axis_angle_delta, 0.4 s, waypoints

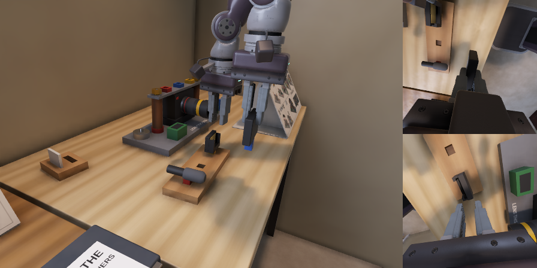R 520 -22 105, 0 -1 -100, 98 -20 1, 22. L 411 104 168, 0 0 -100, -100 0 0, 15. Base. Camera 338 583 331, 32 -86 -40, -93 -37 5

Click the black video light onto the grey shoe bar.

right position: 0.7 3.7 1.0; rotation: 0.02 0.00 1.00 11.3
left position: -1.0 0.3 0.0; rotation: -0.60 0.80 -0.05 0.6; gripper: 0.0
base: 0.0 0.0 0.0
